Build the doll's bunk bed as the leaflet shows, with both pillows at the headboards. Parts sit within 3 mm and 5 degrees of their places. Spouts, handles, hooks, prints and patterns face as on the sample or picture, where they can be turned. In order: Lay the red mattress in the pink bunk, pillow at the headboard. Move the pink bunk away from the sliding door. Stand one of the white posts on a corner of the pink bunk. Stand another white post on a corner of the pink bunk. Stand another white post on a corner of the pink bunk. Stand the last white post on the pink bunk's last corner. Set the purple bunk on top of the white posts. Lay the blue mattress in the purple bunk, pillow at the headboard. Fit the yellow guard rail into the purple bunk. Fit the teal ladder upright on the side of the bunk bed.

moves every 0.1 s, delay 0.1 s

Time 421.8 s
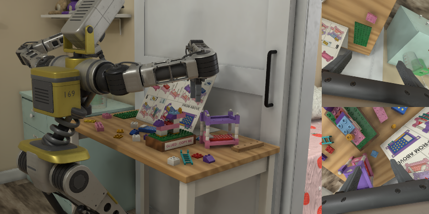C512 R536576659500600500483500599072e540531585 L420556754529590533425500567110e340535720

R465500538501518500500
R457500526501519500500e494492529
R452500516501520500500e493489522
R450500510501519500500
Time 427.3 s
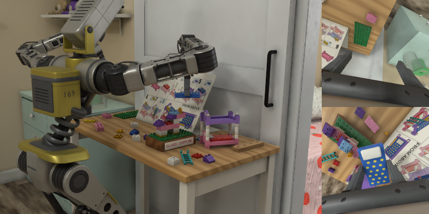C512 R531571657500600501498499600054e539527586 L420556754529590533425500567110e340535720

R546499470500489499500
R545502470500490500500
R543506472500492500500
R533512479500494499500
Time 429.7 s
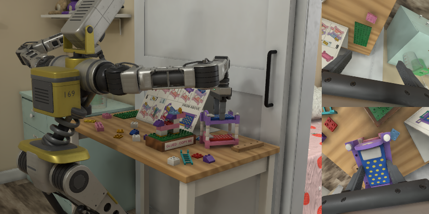C512 R561591638500600499476500597054e539538570 L420556754529590533425500567110e340535720

L497517489492492503500
R500500500 L493529482486485506500
R500498500 L490538476481478508500
R500492500 L489543472479474511500
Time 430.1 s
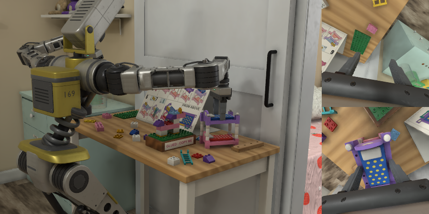C512 R561591638500600499476501597065e539539570 L418565748519596522415505553072e341536721

R500484501501500499500 L489545469480474512500
R502478504505500496500 L490546469486481510500e502503502
R504475506509500492500 L491547471492489506500
R507476509512500489500 L492547473
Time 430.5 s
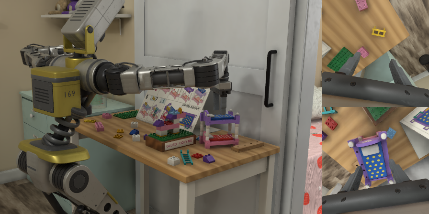C512 R562584639504600504476497597065e539537569 L414585735501600502403500523072e343537723

R509479513514500488500 L493549476
R511481515514500488500 L496545484
R511482515513500488500 L498539492
R509486513510500490500 L499528497
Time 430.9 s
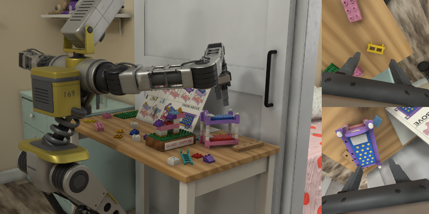C512 R566575645521595524474482595065e537537564 L412605726500600500402500521072e340542721

R507489511508500493500 L500517499
R504494506 L500508500
R502499501501500499500
hold
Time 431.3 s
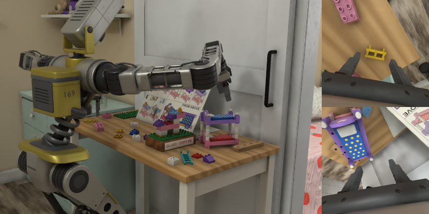C512 R568571649529590533472475593065e537537562 L412612726500600500402500521072e341543722

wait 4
R500501500
hold
hold
hold
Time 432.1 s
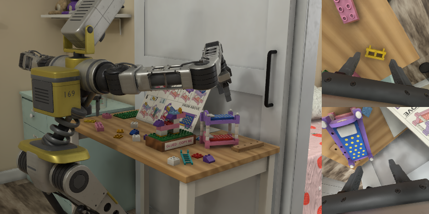C512 R568571649529590533472475593065e537537562 L412611726500600500402500521072e341543722

L500506500
L500512500
L500516500
L500517501
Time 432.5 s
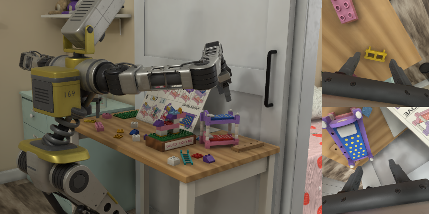C512 R568571649529590532472475593065e537537562 L412615726500600500402500521072e341544722

L500513501
L500507500
hold
hold
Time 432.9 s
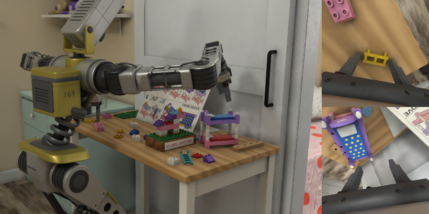C512 R568571649529590533472475593065e537537562 L412619726500600500402500521072e342544723

L500500500500500500460
L500500500500500500460
L500500500500500500460
L500500500500500500490
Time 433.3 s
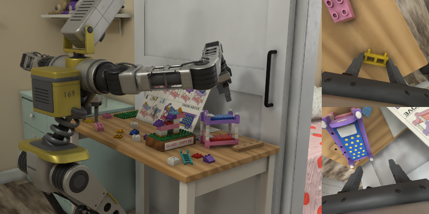C512 R568571649529590533472475593065e537537562 L412619726500600500402500521055e342545723

L500500500500500500490
L500500500500500500490
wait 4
R494499505500503502465 L500492500
R486497511501507506500e503493511 L502483500500501499500
R476494521501513511500e505487521 L512474500501505495500
R468492528500519515500 L524468500502510490500
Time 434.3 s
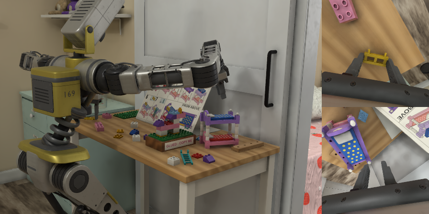C512 R564571652526591531481473594030e537536564 L412615726502600500403501522055e341544722

R462491533499523518500 L538468501503515486500e508490504
R459490534498526520500 L548472501505518483500e514488508
R459491534497529520500 L554476501507520481500
R460491533496530519500 L557479500509521480500
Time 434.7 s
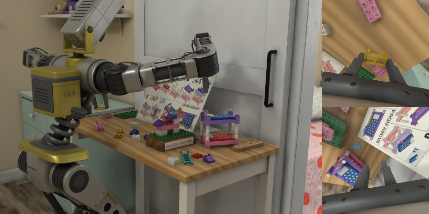C512 R545566667507597521528478593030e540528585 L433601727527596504415521548055e346539725

R461490532494530519500 L557480497511520480500
R461490532492530518500 L557479494512520480500
R460491533490530517500 L555479489514520479500
R460492533489530516500 L554478484516519479500e523497509
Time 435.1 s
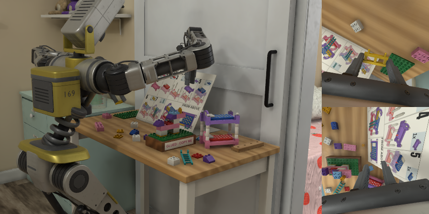C512 R530562679491599511564497576030e538525600 L454593725551586508438531572055e353538729

R459492533488529515500 L551478478517517480500e527496509
R458493533487529514500 L549478474518516480500
R458496533486527513500 L547478471519515481500
R459501530486524511500 L544478468519513482500
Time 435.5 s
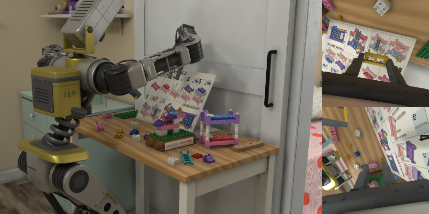C512 R512559693472596501588526540030e530522620 L476583716575565511467522592055e365537733

R466510521489518508500 L542479467517510483500
R475517512493512505500 L538480470515508485500
R486517505497507502500e499505504 L529485477512506490500
R492513501e502503499 L517491486507503494500
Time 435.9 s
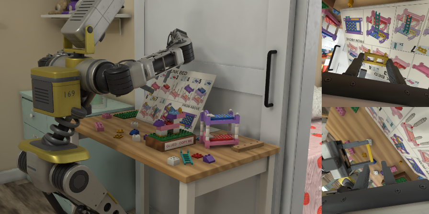C512 R499564701461592494591539514030e522525633 L493575703589543513484504599055e382541736

R497506499e502500499 L507496494503501497500
L502499498
hold
R500500500 L500500500
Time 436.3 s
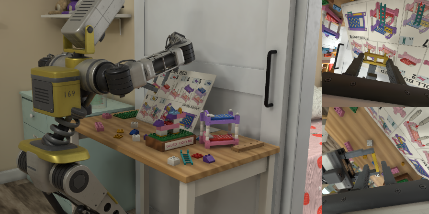C512 R498566701461592495591539513030e523525632 L496573701591539513485500599055e388543735

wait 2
R499503500
R497507500499499500500
R496511500
R495512500
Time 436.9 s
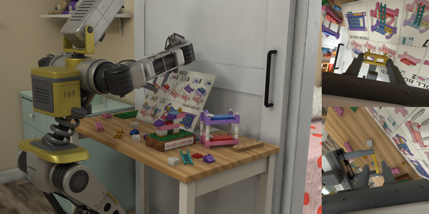C512 R497569701461592494591539514030e523526633 L496573701591539513485500599055e388543735

R497509500
R499505500
R499502500
hold
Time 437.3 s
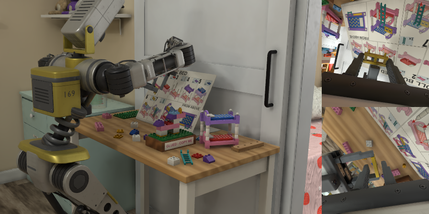C512 R496572701462592494591539514030e523527633 L496573701591539513485500599055e388543735

R500500500
R500500500500500501470
hold
R500500500500500500500
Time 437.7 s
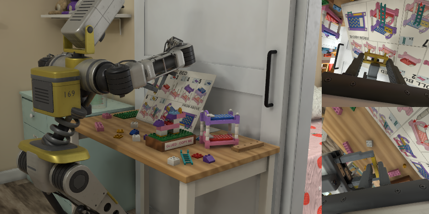C512 R496572701461592494591540514007e523528633 L496573701591539513485500599055e388543735

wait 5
R500499500
hold
hold
hold
L500501500500500500519
hold
hold
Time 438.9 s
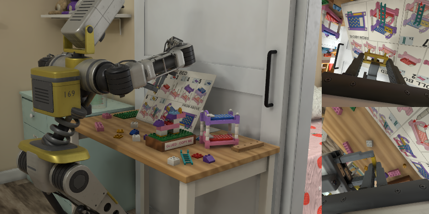C512 R496572701461592494591539514007e523527633 L496573701591539513485500599070e388543735

hold
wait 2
L497498500
L491496499
R502497500500501500500 L484491499501500502500
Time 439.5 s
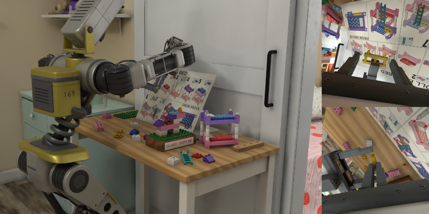C512 R496572701461592494591539514007e523527633 L496573701591539513485500599074e388543736

R504491500499502499500 L478486498501499505500e486478498
R511486498497508496500 L476483500503497512500
R520484493495516492500 L476481503504495520500
R528485487494522490500 L476480507505494526500
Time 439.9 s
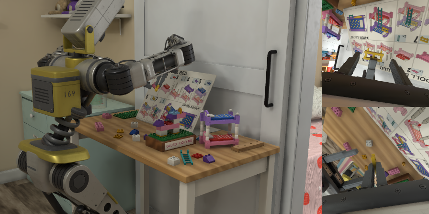C512 R498568701463593494592537508007e523525632 L487568700587546516483497599074e382534735

R531490482493527488500 L474481512505494530500
R532496480493530487500 L471483517505494531500
R533500479495531487500 L470487521504494531500
R533501478497531487500 L471491523504495529500
